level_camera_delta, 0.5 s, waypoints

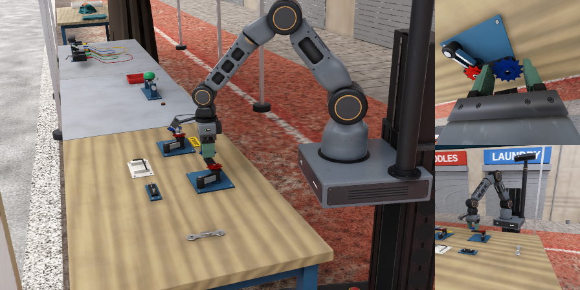R -57 615 1493, 0 100 0, -13 0 99, 56. Base. Camera 698, -1 37 93, 100 4 0

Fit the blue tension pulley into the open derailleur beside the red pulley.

R499512501500500500490 B500500500
